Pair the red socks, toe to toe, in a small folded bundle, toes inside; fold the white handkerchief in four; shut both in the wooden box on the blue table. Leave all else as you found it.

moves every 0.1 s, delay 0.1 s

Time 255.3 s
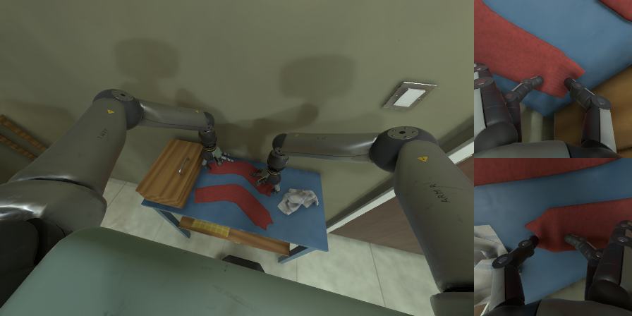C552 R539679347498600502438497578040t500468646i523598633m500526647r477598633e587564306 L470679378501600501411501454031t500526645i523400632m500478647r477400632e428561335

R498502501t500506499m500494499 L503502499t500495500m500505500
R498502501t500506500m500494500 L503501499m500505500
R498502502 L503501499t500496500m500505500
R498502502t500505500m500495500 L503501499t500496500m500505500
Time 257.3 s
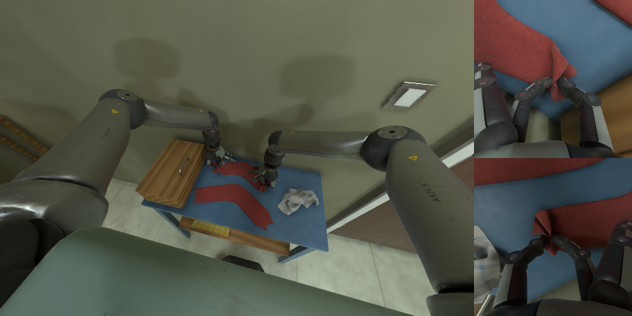C552 R536677349498600502438497578002t500486646i523598633m500505648r477598633e585562306 L474676377502600501411502454000t500513645i523406637m500496647r477406637e427558334

R497465487t500524487i500498501m500464476r500498501e509479499 L498465487
R497465486t500527485i500496504m500462473r500496504e510480497 L497465486i500503502r500503502
R497466485i500495504r500495504e510479498 L496466485i500505503r500505503
R497466483i500496503r500496503e510480496 L496465483i500506503r500506503
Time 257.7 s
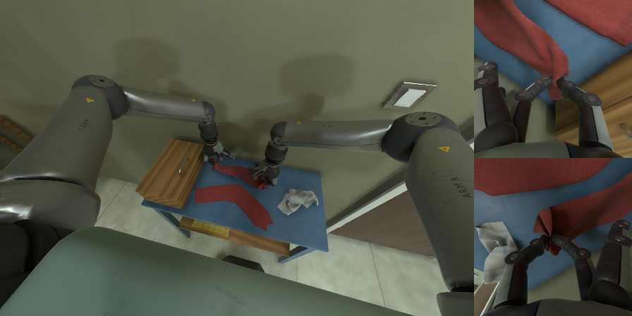C552 R535662345498600503438496578000t500486646i523594637m500504647r477594637e590552305 L473662372502600501411502454000t500513645i523411640m500496647r477411640e420549333

R496467482i500496503r500496503e508481496 L496467482i500503502r500503502e486481494
R498479487 L497479487i500503502r500503501
L500491495i500503502r500503502
R501501499 Li500501500r500502501
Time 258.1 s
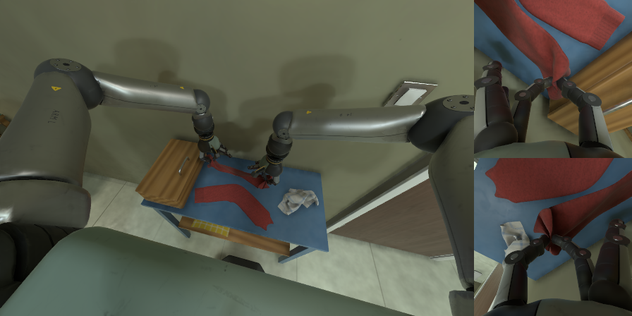C552 R533651340498600503438496578000t500486646i523590640m500504647r477590640e593547304 L471651367502600501411502454000t500513645i523416643m500496647r477417643e415543331

Lr500503501
Li500500499r500501500
Li500502501r500501500
R500498497 Li500504502r500503501
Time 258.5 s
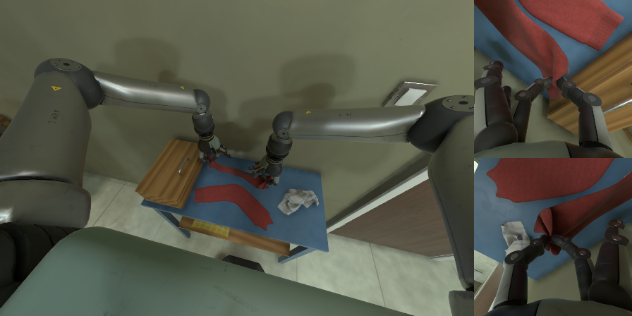C552 R533651339498600502438497578000t500486646i523589640m500504647r477589640e592547304 L471651366502600501411502454000t500513645i523418643m500496647r477419644e415543330

R500498497 Li500505502
R500499498r500499500 Li500503501
hold
Ri500499500
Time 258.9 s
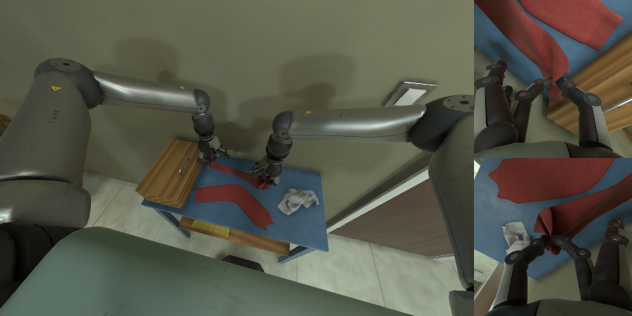C552 R533651339498600503438497578000t500486646i523589640m500504647r477588641e592546304 L471651367502600501411502454000t500513645i523422645m500496647r477422645e415543330

Rr500496502
Rr500494503
Ri500496502r500494503
Ri500494503r500495503
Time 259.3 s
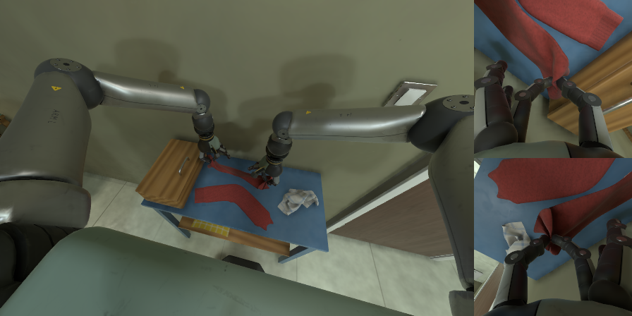C552 R533651339498600502438497578000t500486646i523588640m500504647r477584642e592546304 L471651367502600501411502454000t500513645i523422645m500496647r477422645e415543330

R500502495i500494503r500495502 L499502495
R498510486i500495503 L497510485500499500500
R496517479500499500500i500495502r500498501 L495517476
R496519476r500499500 L495518474500498500500
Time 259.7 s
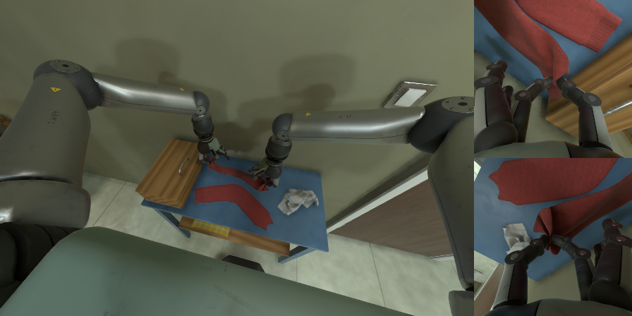C552 R532654335498600502438497578000t500486646i523581644m500504647r477578645e593549304 L470654363502600501411502454000t500513645i523422645m500496647r477422645e412546329

R496519476500499500500 L494518473
R496519476500498500500 L494519474
R496518478e499512500 L495519476500499500500
R496519478e497511501 L496518477
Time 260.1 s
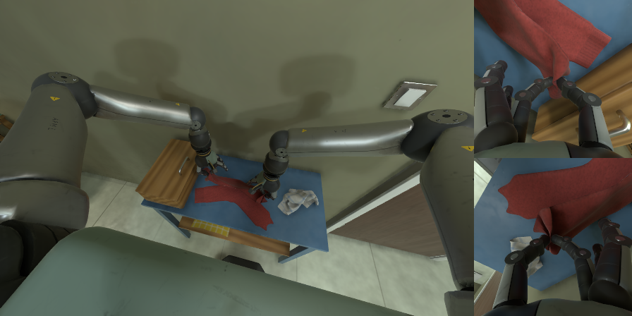C552 R530663326498600502436497577000t500486646i523578645m500504647r477577645e593555304 L468663352502600501412502452000t500513645i523422645m500496647r477422645e409550328

R496518480 L495518478500499500500
R496518481 L495518480
R497516484 L497516484
R497517484 L497516485
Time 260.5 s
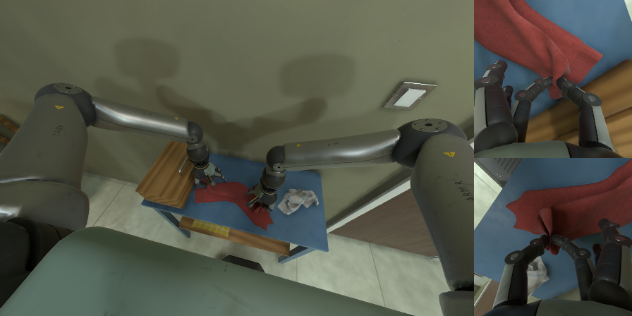C552 R529671318498600502436497577000t500486646i523578645m500504647r477577645e592561304 L466671344502600501413502451000t500513645i523422645m500496647r477422645e407556327

R497515486 L497515486e496516497
R497514488 L497514488e497516497
R499511491t500525486i500501500m500465475r500502500 L498511491t500475487i500499500m500534476r500499500
R501506493t500510493i500510495m500485489r500509496 L498505495t500489494i500491495m500516489r500490495
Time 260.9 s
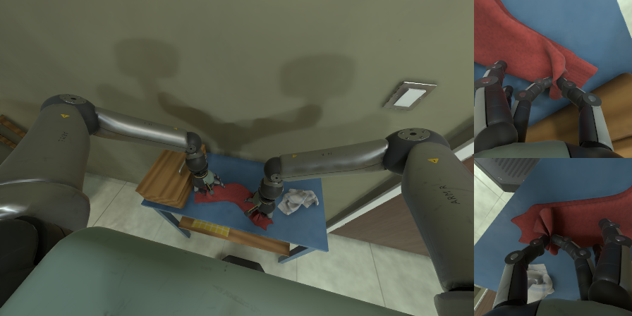C552 R527677313498600502436497577000t500486646i523578645m500504647r477577645e591566304 L465678338502600500413502451000t500513645i523422645m500496647r477422645e405561326

R503502496t500489498i500517491m500514498r500515492 L498501498t500508499i500486492m500489498r500483490
R503500496t500479499i500518488m500530500r500520487 L498500499t500518500i500482489m500475500r500479486
R502499496t500476501i500516489m500533501r500518487 L497500499t500521500i500483488m500472500
R502499497t500483501m500523501r500511491 L497499499t500516500i500488491m500480501r500491493
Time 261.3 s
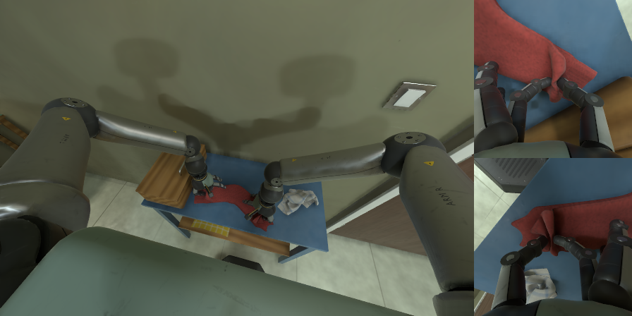C552 R528679311498600502436497577027t500475644i523596635m500520646r477595636e592566304 L464679338502600500413502451022t500522645i523406636m500482646r477404635e404561326

R503499497t500493500i500508493m500509500 L498499498t500508500m500492500r500495496
R503499497i500504496m500501500 L498499498
R503499497i500503497 L498499499t500501500
R503500496 L498499499t500497500i500501501m500505500r500501501
